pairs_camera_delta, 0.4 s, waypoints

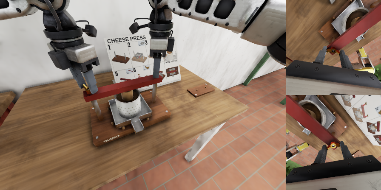R 51 -91 396, 0 76 65, 16 -65 75, 42. L -168 -27 321, 0 76 66, 87 32 -37, 42. Base. Head 6 41. Camera 392, 0 -75 -66

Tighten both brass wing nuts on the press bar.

R: position x=+0 y=-1 z=+1 rotation rx=+0.0 ry=+43.1 rz=+37.4 grip=-10 | L: position x=+0 y=+0 z=+0 rotation rx=+0.5 ry=+42.2 rz=+36.8 grip=-10 | base forward=+0 left=+0 turn_left=+0.0
